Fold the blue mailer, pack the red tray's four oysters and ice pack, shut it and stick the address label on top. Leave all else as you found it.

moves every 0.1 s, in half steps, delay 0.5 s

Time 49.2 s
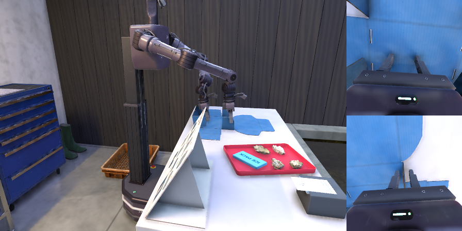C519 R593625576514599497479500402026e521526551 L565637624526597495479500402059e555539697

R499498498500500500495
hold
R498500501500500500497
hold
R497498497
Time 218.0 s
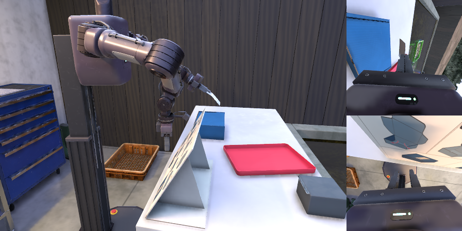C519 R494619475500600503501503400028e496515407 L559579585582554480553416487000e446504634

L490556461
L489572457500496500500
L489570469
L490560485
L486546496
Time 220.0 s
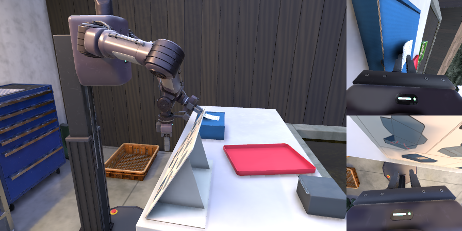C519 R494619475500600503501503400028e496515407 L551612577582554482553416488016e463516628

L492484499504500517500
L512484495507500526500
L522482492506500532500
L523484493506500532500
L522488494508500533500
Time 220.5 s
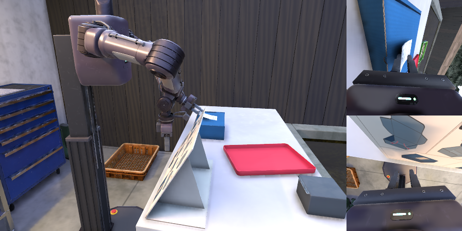C519 R495619475500600503501503400028e496515407 L546610578581556483555417488016e458513630

L519492494509500535500
L517496496508500533500
L515500495508500533500
L512504495509500535500
L512508495509500535500
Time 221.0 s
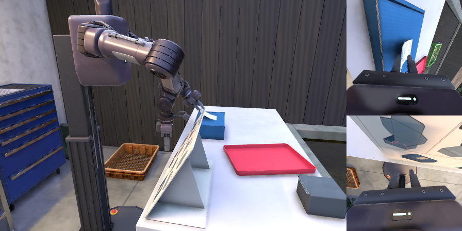C519 R495619475500600503501503400028e496515407 L551606577564576486574435484016e461508629

L512508495508500533500
L510508496508500533500
L510506496508500533500
L509504495508500530500
L506502495507500523500e553496439
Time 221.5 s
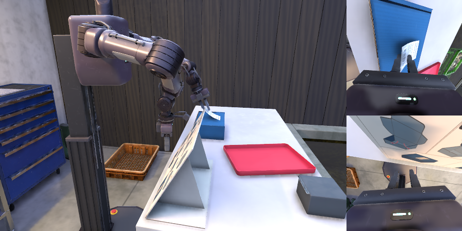C519 R495619475500600503501503400028e496515407 L556606576537593492591462480016e478507621

L503502497505500515500
hold
L497498500500500503500
hold
hold
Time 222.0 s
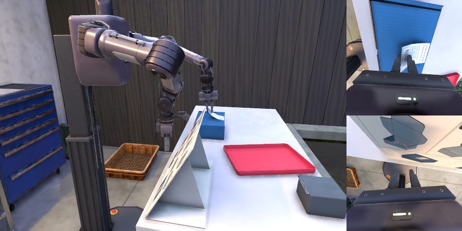C519 R495619475500600503501503400028e496515407 L559609576508600498597492479016e495507606

hold
hold
L497498497
hold
hold
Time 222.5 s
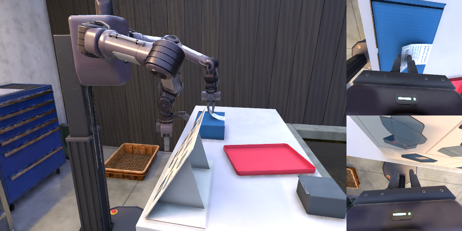C519 R494619475500600503501503400028e496515407 L560609576502600499598498479016e497507603

hold
L497500500500500494500
L499500498498500486500
L499498498496500477500
L497496500494500471500
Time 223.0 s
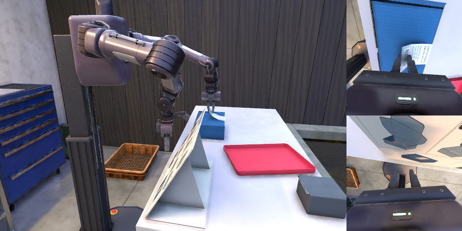C519 R495619475500600503501503400028e496515407 L560609575502600499598498479016e497507603

L497496500492500467500
L499496498491500465500
L500496497492500467500
L500496497494500468500
L499498498495500476500
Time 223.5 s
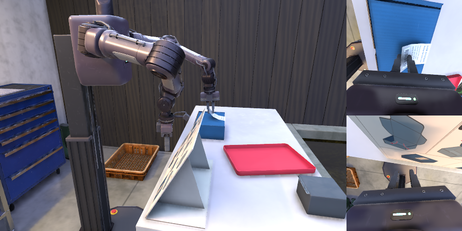C519 R495619475500600503501503400028e496515407 L560609575515599497597485479016e490507611

L499496498496500483500
hold
hold
hold
L497498497499500498484
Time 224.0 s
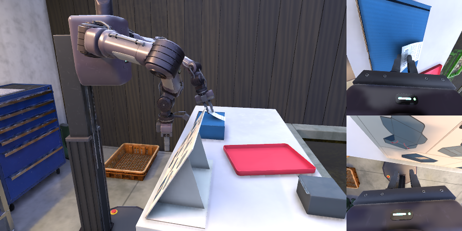C519 R495619475500600503501503400028e496515407 L560609575544589491588455481016e477509622

hold
hold
hold
hold
L499498498
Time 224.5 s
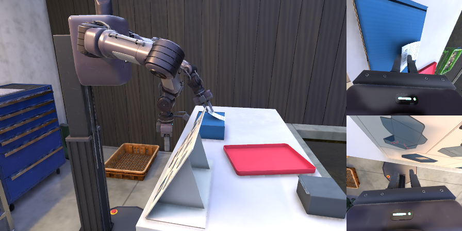C519 R495619475500600503501503400028e496515407 L560608575549587490585450482016e475509623

hold
hold
L496498498
L492498499
L484498500
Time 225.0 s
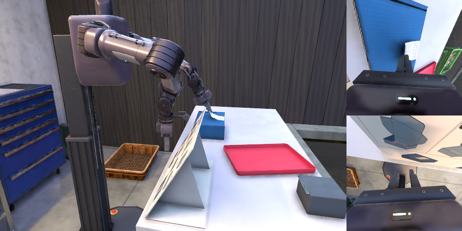C519 R494619475500600503501503400028e496515407 L560608575549587489585450482000e475509623

L479498503
L473498505
L471498504
L477498504
L483498502
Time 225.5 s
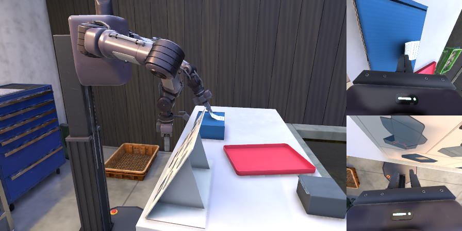C519 R495619475500600503501503400028e496515407 L559608575549587489585450482000e474509624

L490498501
hold
hold
L499498498502500499516
hold
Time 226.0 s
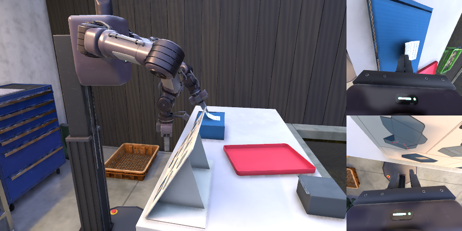C519 R494619475500600503501503400028e496515407 L553608577549587489585450482000e469509626

hold
hold
hold
hold
L497498497501500502500
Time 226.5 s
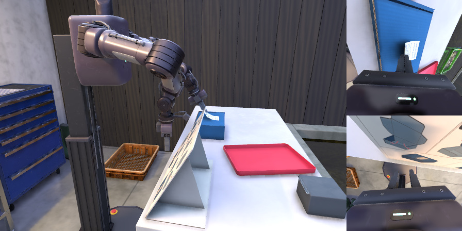C519 R495619475500600503501503400028e496515407 L553608577549586490584450482000e469509626

L497498497501500507500
L499498498502500511500
L499500498504502520500
L499500498506500529500e556490467
L499500498508500533500
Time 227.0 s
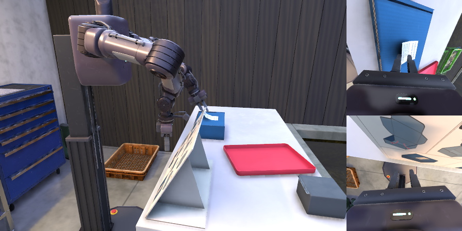C519 R495619475500600503501503400028e496515407 L553608577549586490585450482016e469509626

L496500498509500535500
L496498498509500535500
L496496498508500533500
L496498498505500524500
L496496498503500516540
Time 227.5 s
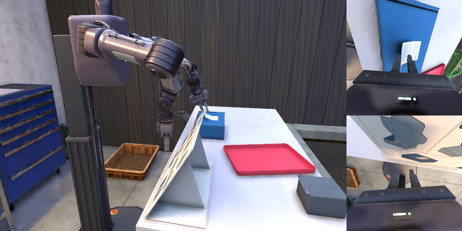C519 R494619475500600503501503400028e496515407 L553609577532594493592467480016e479507621

L496496498502500509540
L497498500501500502540
L497498500502500499540
L497498500500500500537
L499498498500500500500
